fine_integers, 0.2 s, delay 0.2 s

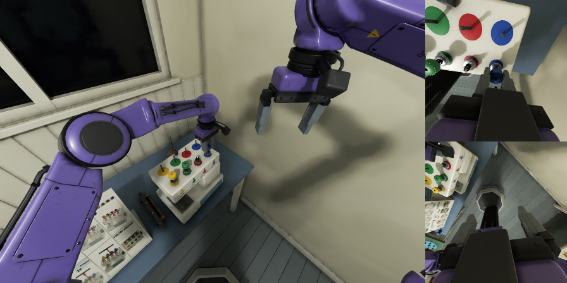R 389 -170 1267, 0 0 -100, 0 -100 0, 94. L 588 8 1005, 0 0 -100, 72 -69 0, 28. Base. Camera 132 -2 1466, 73 -2 -68, -3 -100 0
38852,-16952,126746,-31402,-16,-27,9400,58836,830,100488,-28881,-12305,10,2763,0,0,0

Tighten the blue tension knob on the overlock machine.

38902,-16966,126725,-31402,-13,-22,9400,58944,817,100481,-31350,1550,-5,41,6,-3,-3
